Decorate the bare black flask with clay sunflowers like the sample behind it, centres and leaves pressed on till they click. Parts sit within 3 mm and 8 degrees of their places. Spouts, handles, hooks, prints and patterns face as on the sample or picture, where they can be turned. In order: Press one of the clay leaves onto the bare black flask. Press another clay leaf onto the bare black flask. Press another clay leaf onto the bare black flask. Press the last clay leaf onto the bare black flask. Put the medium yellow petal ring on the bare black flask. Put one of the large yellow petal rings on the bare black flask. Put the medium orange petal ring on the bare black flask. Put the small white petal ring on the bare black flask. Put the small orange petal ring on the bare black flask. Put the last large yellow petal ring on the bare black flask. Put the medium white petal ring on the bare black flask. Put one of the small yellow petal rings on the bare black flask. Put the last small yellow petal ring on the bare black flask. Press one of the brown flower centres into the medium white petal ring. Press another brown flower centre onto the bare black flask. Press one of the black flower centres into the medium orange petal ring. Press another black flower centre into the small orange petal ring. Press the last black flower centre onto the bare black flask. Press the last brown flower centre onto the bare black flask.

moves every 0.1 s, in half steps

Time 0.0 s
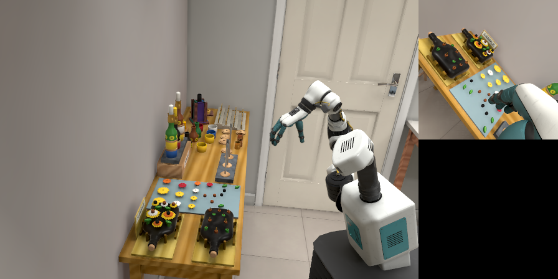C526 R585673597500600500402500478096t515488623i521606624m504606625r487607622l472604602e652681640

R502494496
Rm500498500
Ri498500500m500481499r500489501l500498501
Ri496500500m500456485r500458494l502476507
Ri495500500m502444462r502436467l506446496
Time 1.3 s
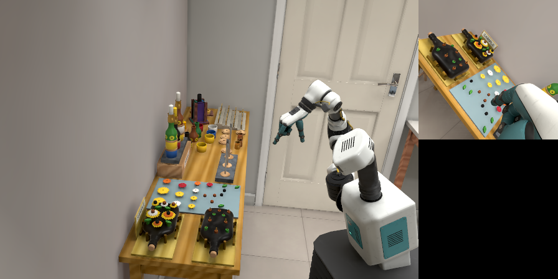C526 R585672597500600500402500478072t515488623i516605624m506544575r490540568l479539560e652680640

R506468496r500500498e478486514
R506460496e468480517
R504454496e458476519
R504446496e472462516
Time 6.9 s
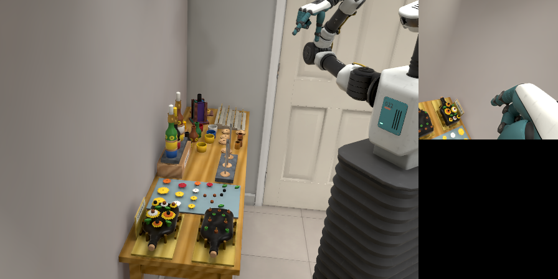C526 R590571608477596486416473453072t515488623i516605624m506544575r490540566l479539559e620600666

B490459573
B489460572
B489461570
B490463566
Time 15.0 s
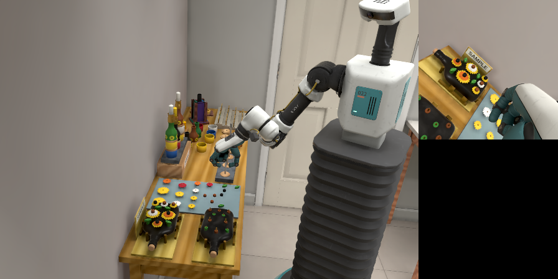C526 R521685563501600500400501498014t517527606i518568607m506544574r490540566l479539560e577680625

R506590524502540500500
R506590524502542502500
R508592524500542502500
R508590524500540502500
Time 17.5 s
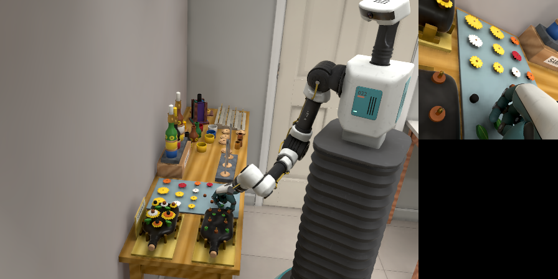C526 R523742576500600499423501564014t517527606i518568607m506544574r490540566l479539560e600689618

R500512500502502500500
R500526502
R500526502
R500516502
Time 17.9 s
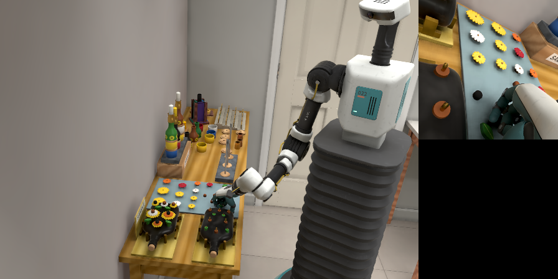C526 R523745577500600500424500565014t517527606i518568607m506544574r490540566l479539560e600689617

hold
R502500500
Rt500505501i500495501
Ri500498500
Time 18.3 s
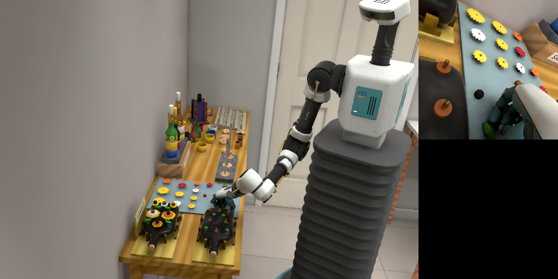C526 R523747577500600500424500565013t517528606i518567607m506544574r490540566l479539560e600689617

Rt500503499i500498499m500500498r500501498l500500499
Rt500503498i500497498m500500497r500500497l500500497
Rm500500497r500500497
Ri500497500m500500497r500500497l501500497
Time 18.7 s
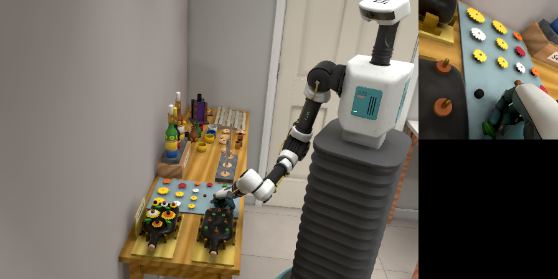C526 R523747577500600500424500565006t517533605i518563606m506544571r490540564l479539557e600689617

Rt500501501i500498502m500500503r500500502l500500502
Rt500502502i500497502
Ri500497501
Rt500500501i500500501
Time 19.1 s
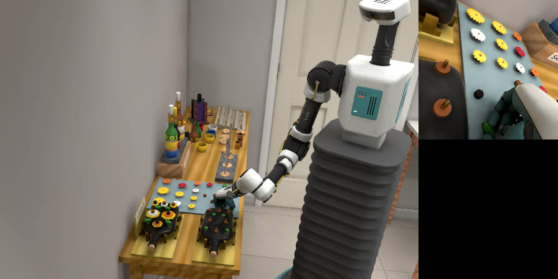C526 R523746577500600500424500565003t517534607i518561608m506543574r490540565l479539559e600689617

Rt500501499i500499499m500500499
Rt501503497i501496498m500500497r500500497l501500498
hold
Rt501504498m500500497r500500497l501500497
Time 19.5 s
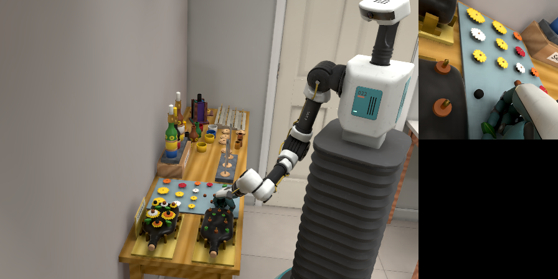C526 R523747577500600500424500565002t518534605i518560607m506543572r490540564l479539558e600689617

Rm500500497r500500497l501500497
Rm500500497r500500497
Ri500496499m500500497r500500497l500500498
Rm500500497r500500497l500500498
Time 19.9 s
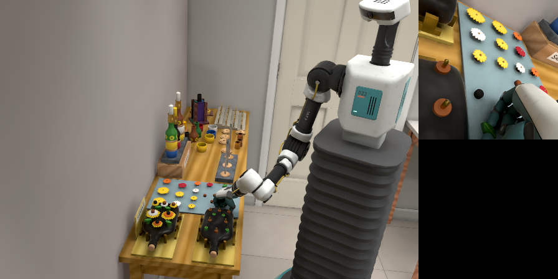C526 R523747577500600500424500565002t518535606i519560607m506544569r490540561l479539555e600689617

R502494498
R502486498m500500497r500501498l500501498
R502474498
R500460498
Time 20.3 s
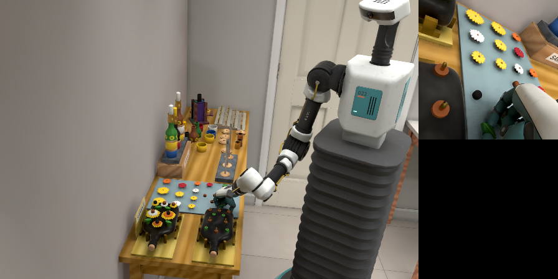C526 R523745577500600500424500565002t518535606i518559607m506544565r491540558l479540553e600689617

R498446496m500501498r499501499l500501499
R496432488500502500500
R492426474500506500500
R485426458500510500500r500501499l500501499
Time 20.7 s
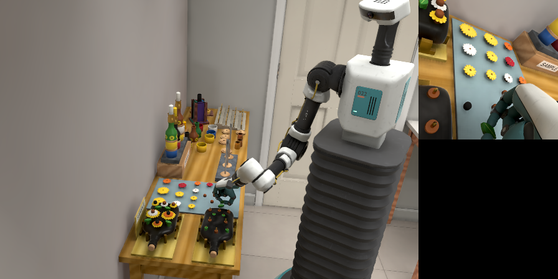C526 R522732575500600500425500566003t518535606i518559607m506545563r490541557l478541552e597689616

R477436438500514500500
R471448419500518500500
R466462405502522500500r500502499
R462474397502524500500
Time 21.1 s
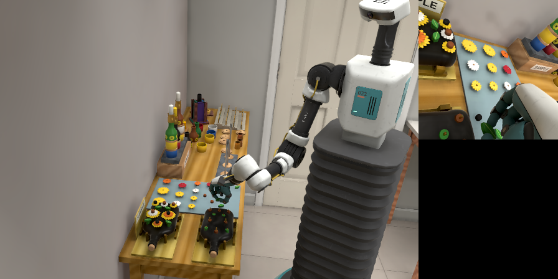C526 R518723562500600500432500573003t518535606i518559607m506545563r490542556l478542551e590687597

R462486395500524500500
R464494399500524500500
R467502415500520502500
R475508432500516502500
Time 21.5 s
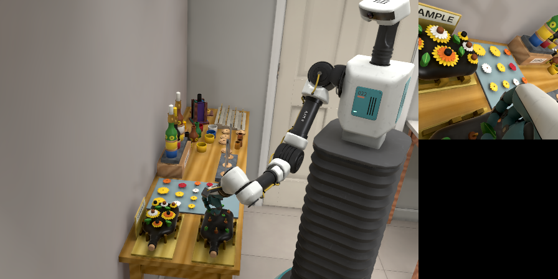C526 R509721542501600501445500584003t518535606i518559607m506545563r490543556l478542551e581678573

R485512452498512500500
R491510468498508500500
R494512484
R500510494
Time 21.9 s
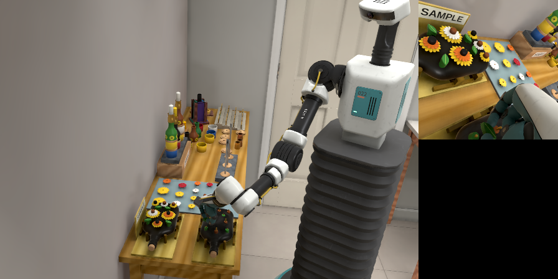C526 R506724532500600500452500588003t518535606i518559607m506545563r490543556l478542551e578671564

R502508500
hold
hold
hold
hold
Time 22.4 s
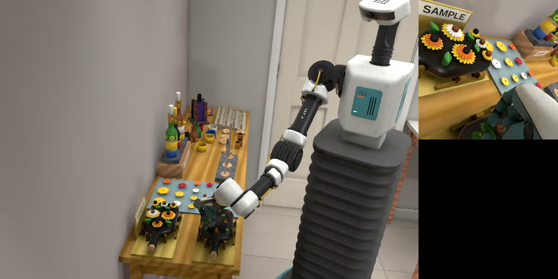C526 R506725532500600500452500588003t518535606i518559607m506545563r490543556l478542551e578671564

R504496500
R504496502
hold
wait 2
R504496500500496500500
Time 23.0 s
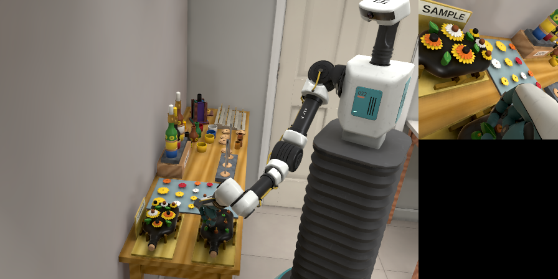C526 R506725532500600500452500588003t518535606i518559607m506545563r490543556l478542551e578671564

R506496498500490500500
hold
hold
hold
R500502500
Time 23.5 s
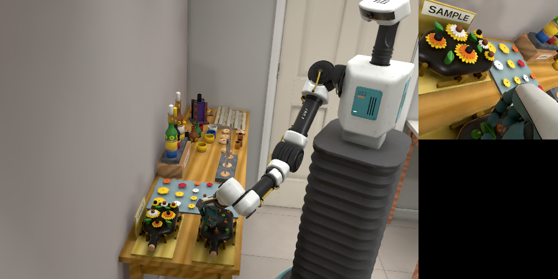C526 R506725532500600500448500585003t518535606i518559607m506545563r490543556l478542551e579672565

R500508502
R500510502500498502500
R502510504
R502510502
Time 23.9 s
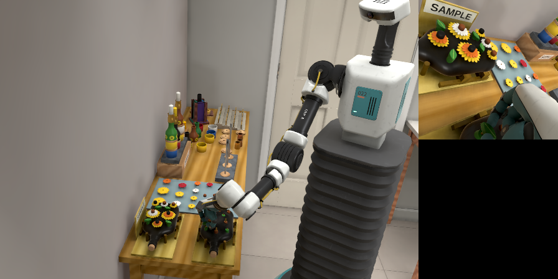C526 R506728532500600500447500585003t518535606i518559607m506545563r490543556l478542551e579672565

R502508502
R502508500
R502508500
hold
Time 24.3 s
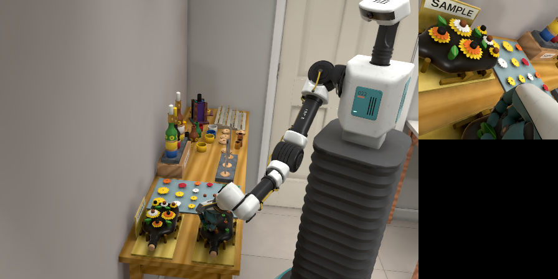C526 R506730533500600500447500585003t518535606i518559607m506545563r490543556l478542551e579672565

hold
hold
R504496500500504500500
R504496500500506500500t500503499i501497498
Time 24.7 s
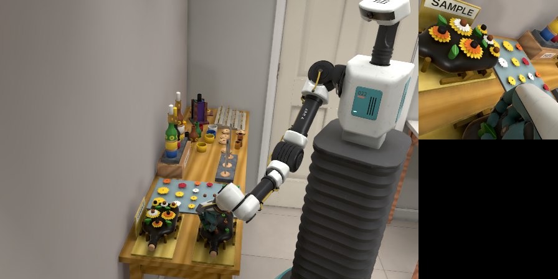C526 R506731532500600500448500585003t518535606i518559607m506545563r490543556l478542551e579672565

Rt500501500i500499500
R502496500t500499500i500501500
Rt500496501i499503500
Rt500496501i499503499
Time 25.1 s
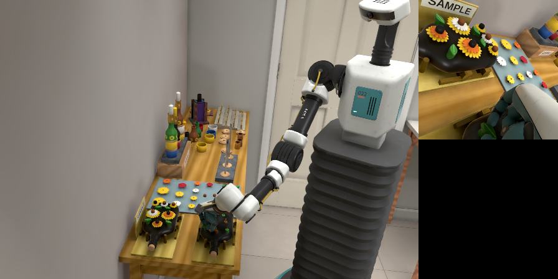C526 R506731532500600500449500586004t517534606i518561608m506545563r490543556l478542551e578672564

Rt500497500i500502500
Ri500502500m500499504r500499502l500499501
Rm500500506r500498506l501498506
R502494502m500500506r500498504l500499504
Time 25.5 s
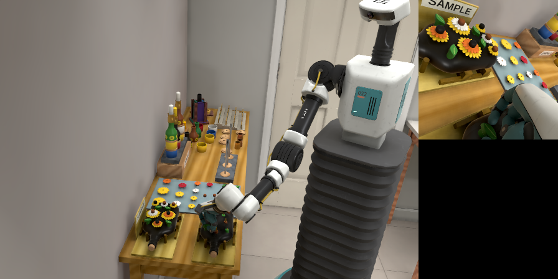C526 R506731532500600500449500586009t517530606i518564607m506544565r490543557l478541551e578672564

R502486502m500500506r500497504l500499503
R504478502m500499505r500498504l501498503
R504480500t500499500m500499504
hold
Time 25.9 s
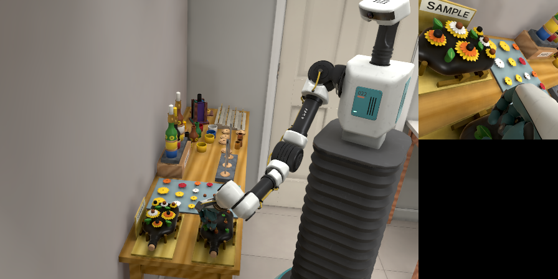C526 R506728532500600500449500586009t518530606i518564607m506543573r490539563l479538557e578672565

Rr500500502l500500501
Rl500501501
Rr500501501
R502496500500508500500t500505500i500495500m500501501r500501501l500501501
R502496500500524500500
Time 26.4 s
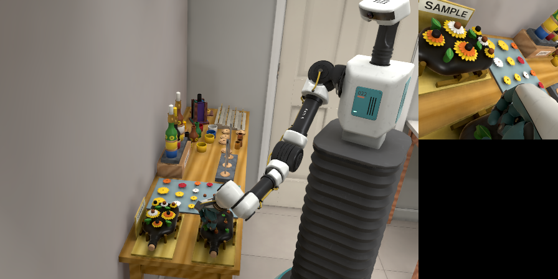C526 R506728532500600500453500588006t518532606i518562608m507543574r490540566l479539559e578672564

R502494500500536500500
R502496500500540500500i500496500
R502496500500532500500t500501500
R502496502500522500500t500498500i500499500
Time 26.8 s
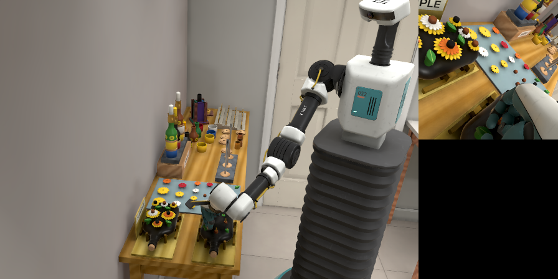C526 R506728532500600500475500597001t518535606i518558608m507544574r490540566l479539559e573665559

Rt501502498i501496498m500500499r500500499
R504494502500504500500t500503500i500499500m499500500r499500500
Rt500504498i501496498m500500499r500500499
R502496500t499502501i500497501m500500501r500500501
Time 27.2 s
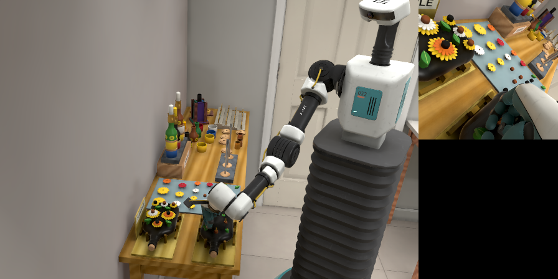C526 R506727532500600500478500598000t518537605i519555607m506544574r490540565l478539559e572663558

Rt500503501i500496501
Ri500497501
Rt500503501
Rt500504500
R504500500t500503498i501496498m500500499r500500499
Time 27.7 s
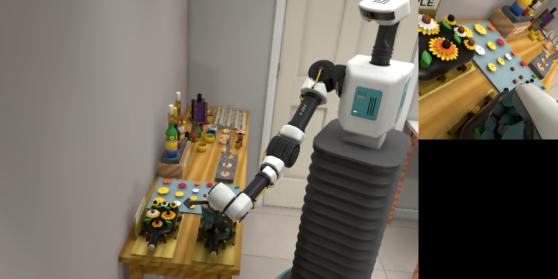C526 R506728532500600500478500598000t517540607i519553608m506544575r490540566l478539559e572663558

R504504502t501504497i501494497m500500497r500500497l501500497
R504506502t500501498i500496498
R504508504i500497499m500500497r500500497
R506514506t500502499m500500497r500500497l500501498
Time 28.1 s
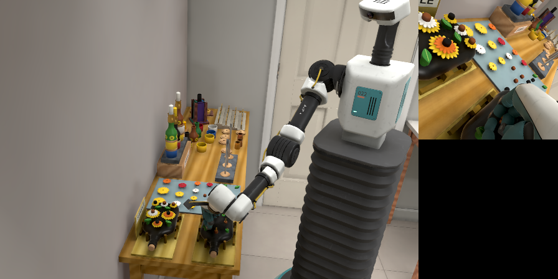C526 R506729532500600500478500598000t517540606i519551607m507544572r490540564l479539557e572663557

R506520510t501508496i501494496m500500497r500501498
R508526512t502513493i502489493m500500497r500501498l500501498
R508526514t503516492i503488492m500500497r500501497l500501498
Rm500500497l500501498
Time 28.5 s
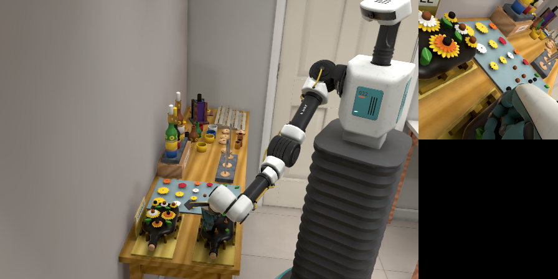C526 R506730533499600499478500598000t518539605i520550606m507544568r490541560l479541554e572663558

Rm500500497r500501497l500501498
Rm500500497l500501498
R510524512r500501498
Rm500501498l500500499
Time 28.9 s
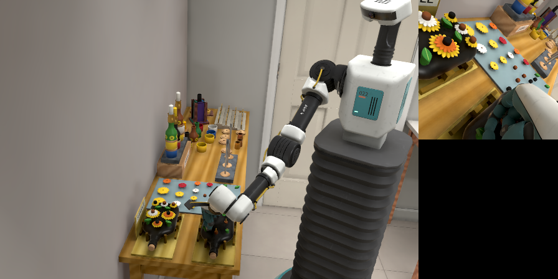C526 R506730533498600499478500598000t518539605i520550606m507544564r490542557l478542552e572663558

R508522510t502515492l500500499
R506502504t501510495i501494496m500500502r499500501l501499501
R504480498t500498500i499506500m500499507r500499504l501498505
R504464504500498498500t500490502i498515502m500500506r500498508l500499505
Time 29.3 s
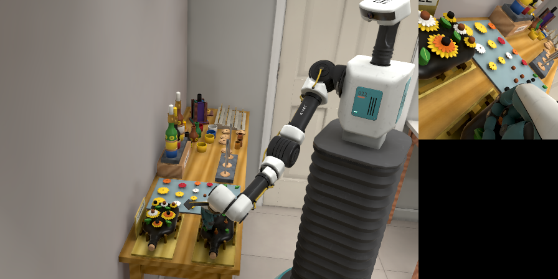C526 R506729533500600500478500598000t518540604i520553606m507544568r490541560l479540554e572663558

R504454512500496500500t500488502i498515502m499500506l500499504
R513462532500494500500i498510502m499500506
R517470550500490502500r500500502l500500502
R521482572500488500500l500500502
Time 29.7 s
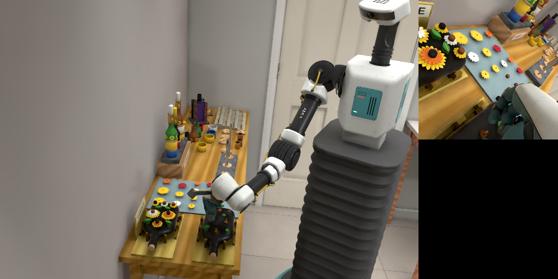C526 R507722538500600500474500597011t518529606i518565608m506544574r490540565l478540557e576671566

R522490588500486500500
R524498600500484500500
R528502609502482500500
R528508613502484500500l501499501
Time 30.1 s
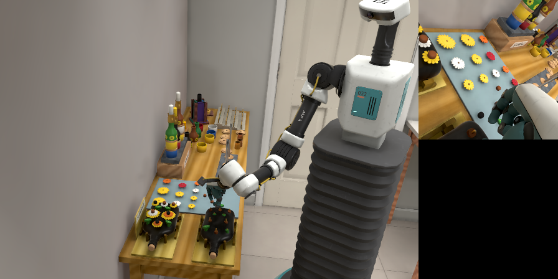C526 R513722561500600500462500592012t518528607i518566608m506544574r490540566l478540559e582683587

R528512611500486500500
R528518613500486500500
R528522611500488500500
R528526611500490500500
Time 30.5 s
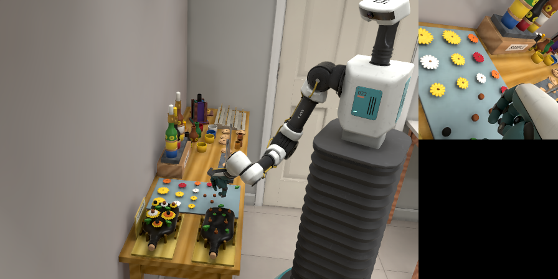C526 R518727583500600500454500589012t518528607i518566608m506544574r490540566l479539560e586686615

R528528613502490500500
R526528610502492500500
R526530610500494500500
R526530604500496500500
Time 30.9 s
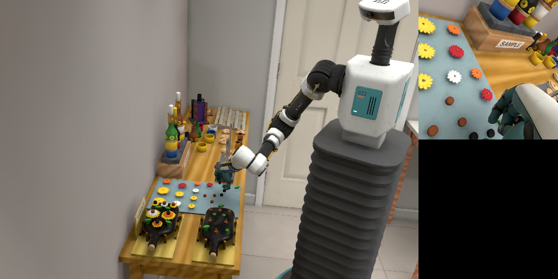C526 R523733606500600500449500586012t518528607i518566608m506544574r490540566l479539560e588678643

R524528594500496500500
R519526576
R515526560
R509524540
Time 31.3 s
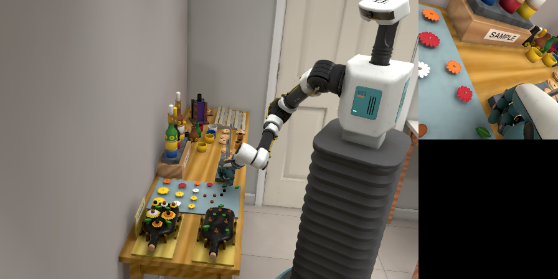C526 R527738620500600499448500585012t518528607i518566608m506544574r490540566l479539560e587665659

R508520524
R504514510
R502512502
hold
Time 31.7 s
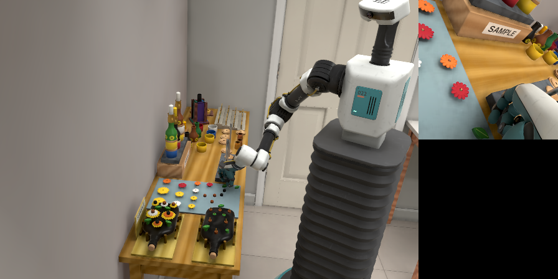C526 R528743624500600500448500585012t518528607i518566608m506544575r490540566l479539560e589665661

hold
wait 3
R500498496
R498498494
hold
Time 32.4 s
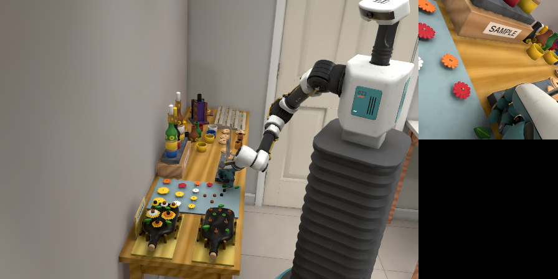C526 R527743623500600500448500585012t518528607i518566608m506544574r490540566l479539560e589666660

hold
hold
R500508500500498500500
R500518500
R500520500
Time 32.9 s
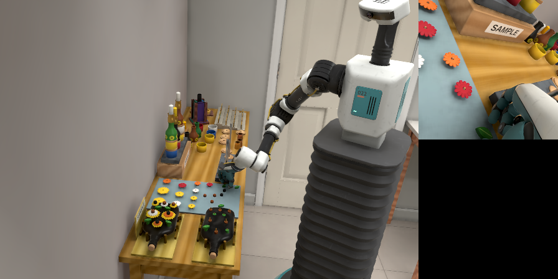C526 R527745624500600500447500585012t518528607i518566608m506544574r490540566l479539560e590667659

R502512498
R502506498
hold
hold
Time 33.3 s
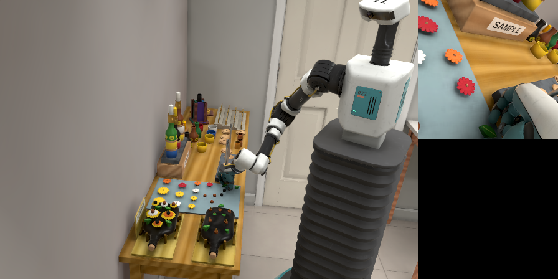C526 R527747624499600500447500585012t518528607i518566607m506544575r490540566l479539560e591668658

Rt500505500i500495500
hold
hold
Ri501496501
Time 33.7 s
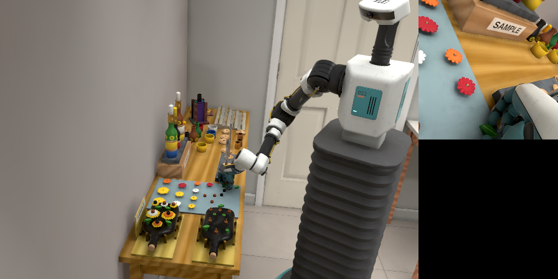C526 R527747624499600500447500585005t518533606i518562607m506544574r490540566l479539560e591668658

Rt500501500i501496501
Rt500501500i501496500
Rt500499499i500500499
Rt500501498i500498498m500500498r500500499l500500499
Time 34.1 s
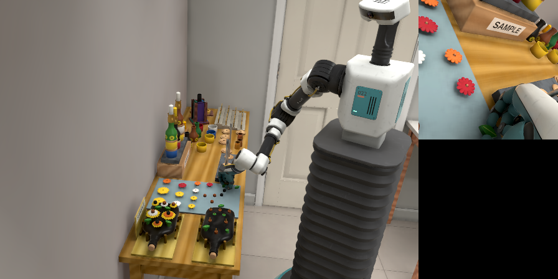C526 R527747624499600500447500585004t518533606i519560607m506544575r490540566l479539560e591668658

Rt500503498i500497498m500500497r500500497l500500497
Rl501500497
R500496498t500503499i500496500m500500497r500500497
R500490498t500503499m500500497r500500497l501501497
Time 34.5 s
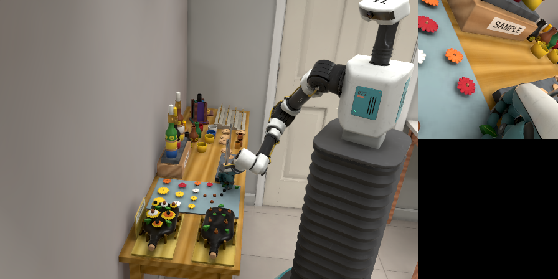C526 R527747623500600500447500585003t518534605i518559607m506544571r490540563l479539557e591668658

R500482498t501504499m500500497
R500472494502498500500i501496498m500500497r500500497
R500466488502494500500t501505499i501495498m500500497r500500497l500500498
R500462478500488498500t500505498m500500497l500500498
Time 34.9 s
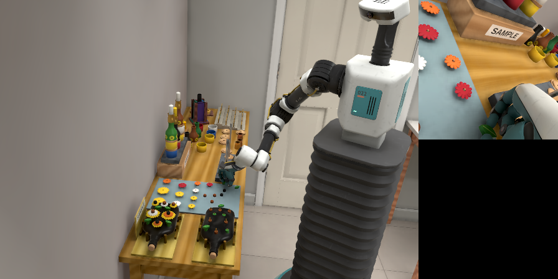C526 R527741622500600500445500583002t518534606i519558608m506544567r491540559l479540553e589666660

R501464470500482498500
R499466460500476500500m500500497r499501498l500501498
R499468450500470500500
R499470440500464500500
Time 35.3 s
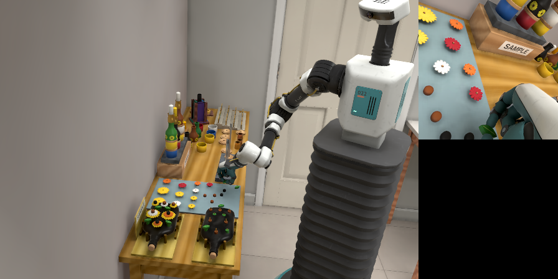C526 R527735614500600500431500572002t518534606i518558608m506544564r490541557l479541551e589665660

R499472436500462500500m500501499r500502499l500501499
R497474436500460500500
R497474436500460500500
R499478436500460500500
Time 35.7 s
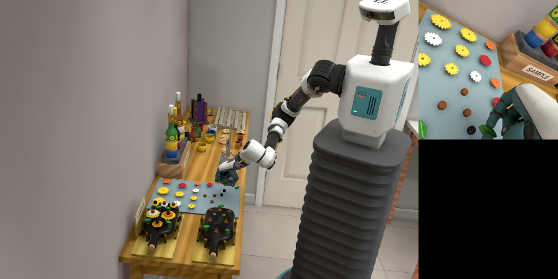C526 R526730602501600500414500551002t518534606i518558608m506545563r490542556l478542551e591670657

R499478434500460502500
R499480434500460502500
R499480434500460500500
R499482436498460500500
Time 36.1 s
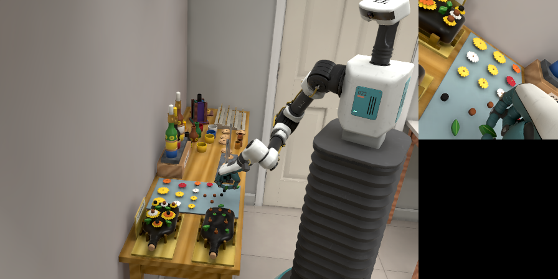C526 R526727589500600501403500525002t518534606i518558608m506545563r490542556l478542551e594675651

R497482436498460500500
R497484436500460500500
R499486436500460500500
R499488434500460500500
